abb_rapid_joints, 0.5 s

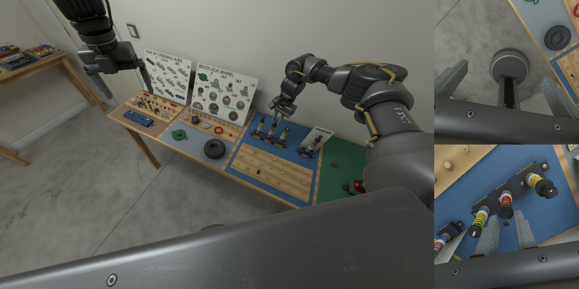R joints 86 40 -101 59 -77 5 171, 606 -437 161, 0 0 -100, 87 49 0, 24. L joints 130 16 -117 87 -78 38 157, 550 169 459, 0 0 -100, 0 -100 0, 110. Torso joints 903. Base. Camera 122 -14 722, 57 -11 -81, -20 -98 0
T_ROB_R: MoveAbsJ [86.5,39.7,-101.5,59.3,-76.8,4.8,171.4], vmax, fine, tool0;
T_ROB_R: g_MoveTo 23.9;
T_ROB_L: MoveAbsJ [129.5,15.7,-116.8,87.4,-77.9,38.4,156.6], vmax, fine, tool0;
T_ROB_L: g_MoveTo 110.0;
Set_torso [902.9];
Set_base [0.0,0.0,0.0];

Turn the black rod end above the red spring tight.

T_ROB_R: MoveAbsJ [90.3,38.9,-111.6,61.4,-71.3,10.4,122.2], vmax, fine, tool0;
T_ROB_L: MoveAbsJ [129.4,15.8,-116.7,87.4,-77.8,38.3,156.7], vmax, fine, tool0;
Set_torso [903.7];
